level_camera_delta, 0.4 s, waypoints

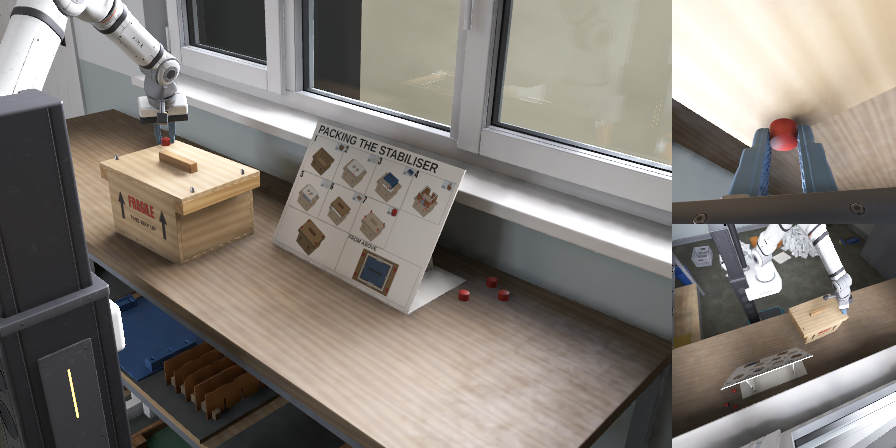R -420 569 1661, -12 90 42, -96 0 -28, 20. Base. Camera 758, 0 44 90, 100 -1 0

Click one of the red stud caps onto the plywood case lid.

R500498500500500500518 B500500500
